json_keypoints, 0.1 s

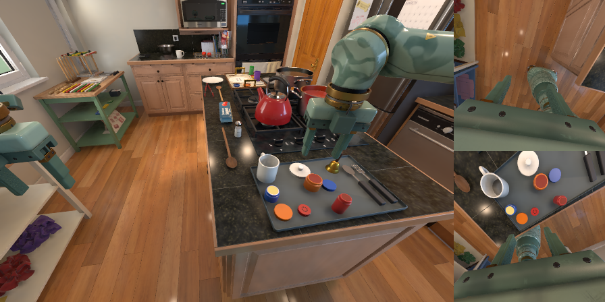R 408 -290 249, 0 -1 -100, -35 -94 1, 58. L 407 296 249, 0 -1 -100, 1 -100 1, 72. Base. Head -10 39. Camera 139 -15 503, 77 -13 -63, -17 -98 0
{"right": {"points": [408.9, -289.3, 368.7, 422.0, -253.5, 248.4, 394.6, -327.1, 249.1]}, "left": {"points": [407.4, 296.3, 369.3, 407.4, 249.7, 249.5, 406.4, 341.6, 249.0]}, "base": [0.0, 0.0, 0.000], "head": [-0.174, 0.681]}

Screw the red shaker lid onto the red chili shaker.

{"right": {"points": [409.2, -289.3, 368.6, 422.3, -253.4, 248.3, 394.9, -327.0, 249.0]}, "left": {"points": [407.7, 296.3, 369.1, 407.7, 249.8, 249.4, 406.7, 341.7, 248.9]}, "base": [-0.2, -48.7, 0.022]}
